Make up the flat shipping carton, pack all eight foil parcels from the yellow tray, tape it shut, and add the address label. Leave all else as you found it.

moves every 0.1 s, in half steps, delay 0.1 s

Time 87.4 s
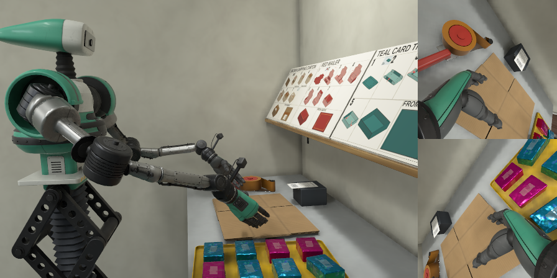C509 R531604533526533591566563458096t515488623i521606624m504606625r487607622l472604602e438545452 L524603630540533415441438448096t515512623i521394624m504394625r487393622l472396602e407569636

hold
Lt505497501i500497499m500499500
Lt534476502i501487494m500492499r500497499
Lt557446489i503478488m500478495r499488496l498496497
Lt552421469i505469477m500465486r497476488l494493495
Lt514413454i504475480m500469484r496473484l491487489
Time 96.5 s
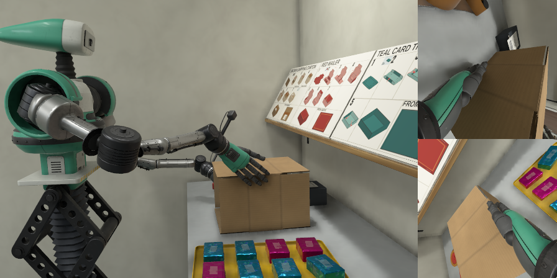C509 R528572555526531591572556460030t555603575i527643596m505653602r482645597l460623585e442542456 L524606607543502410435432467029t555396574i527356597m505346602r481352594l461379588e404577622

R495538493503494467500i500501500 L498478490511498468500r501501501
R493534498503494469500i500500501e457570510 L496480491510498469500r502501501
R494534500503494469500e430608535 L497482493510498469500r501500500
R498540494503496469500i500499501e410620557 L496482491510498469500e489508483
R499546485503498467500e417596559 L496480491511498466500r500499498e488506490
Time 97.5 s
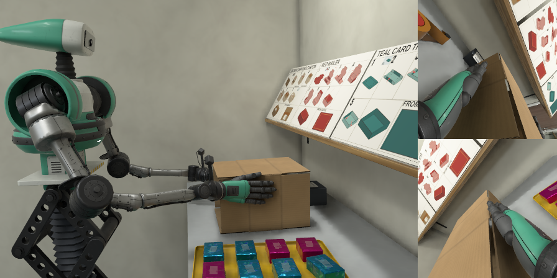C509 R526592552529509595595504470030t555603575i527644597m505653602r482645597l460623585e419572470 L523595602546493412411490455029t555396574i527356597m505346602r482356599l460379588e399580612

R499522498503498480500e509498514 L498486494508498480500r500498497e504498494
R499512498 Lr500498497e504500499
L500498500501500497500
R500500500500500500500
Lr500497497
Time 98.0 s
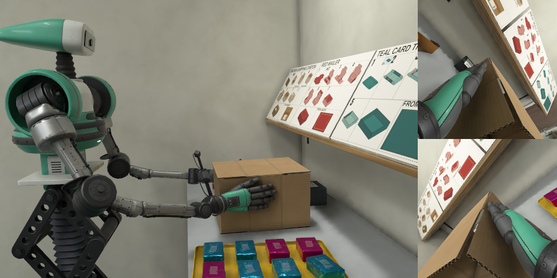C509 R526596551529505596596493471030t555603575i527644596m505653602r482645597l460623585e421572472 L522593601546492412412502453029t555396574i527356597m505346602r483357601l460379588e400580612

L500500500
R499500503 L500500496r500497497
R496500506500502500500i499499501 L503500486500504500500r500498497
R495500508500504500500 L505500479500506500500e505498507
R494498513 L502500478e501498508
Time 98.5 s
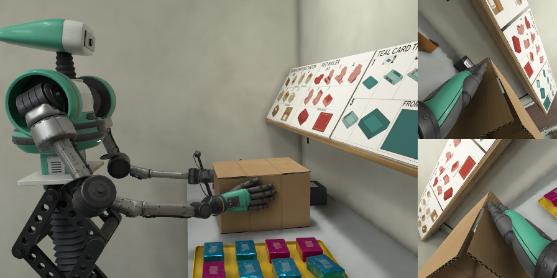C509 R526596552530505595595492470030t555603575i527644596m505653602r482645597l460623585e419573473 L523593599545492411411502455029t555396574i527356597m505346602r483355598l460379588e401580612

R495498515500502500500e498502507 L501500480r499499498e497500503
R496498517t499501500 L500498478r499499499e499500496
R497494516 L500492478r499499499e497502493
R499472513t500501500i500498503 L501472480i500501501l500499498e495502498
R500448511500498504500t501500500i500497504 L501448487497504503500i500501501r500500499l500499497e489500515
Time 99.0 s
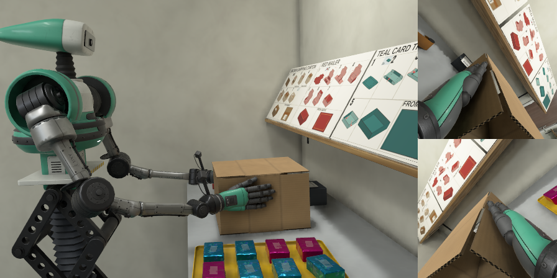C509 R526595554533505594594493468031t555604574i526645594m504656599r482646596l460623585e418574475 L523592596546492411411502454031t555396574i526355595m504344599r482353596l460378586e399580612

R499428509500496511500m500496505 L502430489498506511500m500503503r500501501
R499422509498496518500t501500500i501497504e496500489 L504422488498506518500i501503502m500503504r500501500l500499497
R500430506498494522500i501496504m501495506r501497503e493504505 L503430486498504522500i501503503m500504505r500502501l500499497
R498442505498494524500i501497504e498504511 L503444484496504525500r500501500l500499497
R499448503498494524500i501497504r501497504e507498508 L502452482496506525500r500502500l500499496e518444594
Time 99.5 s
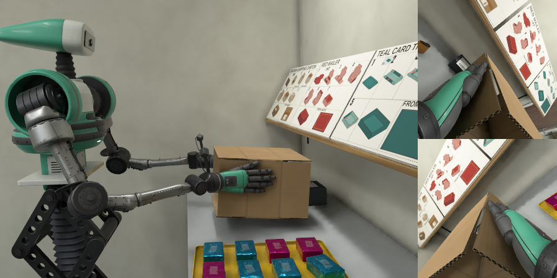C509 R527580553533510594594505467031t556604574i526645595m504656599r482646596l460623585e414576475 L524576595547497412412490454031t555396574i527355595m504345600r482354596l460378586e396576628

R500454500498494524500i501496505m500494506e518492497 L500454478496506525500r500501499l499498495e520460554
R499450498500494528500i501494506m500494507r500496504e529486491 L502450476495506527500i500503503r499500498l499498496e520480518
R500446496497496533500i501493507m500494507 L503446473495504532500m500505505r500502499l500501502e529490502
R500446494498496535500i501495505 L505446473496504536500r500502501l501502503
R500450494499494537500r500498502 L505450474497504537500i501503504m500507507r500503502l500501501
